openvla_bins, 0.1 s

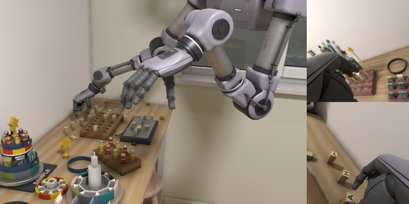R -358 68 1459, -9 95 30, -96 0 -29, 12, tips 14 28 124, 22 65 125, 5 44 74, -11 41 66, -27 37 59. L -9 1 678, -21 94 27, 91 9 40, 96, tips 15 12 123, 26 -105 124, 5 -106 125, -16 -106 122, -40 -102 103. Base. Camera 620, 5 -94 -33

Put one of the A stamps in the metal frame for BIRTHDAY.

127 131 128 128 128 128 33 128 128 128 128 128 128 128 128 128 128 128 128 128 128 128 128 128 128 128 128 128 255 128 128 128 128 128 128 128 128 128 128 128 128 128 128 128 128 128 128
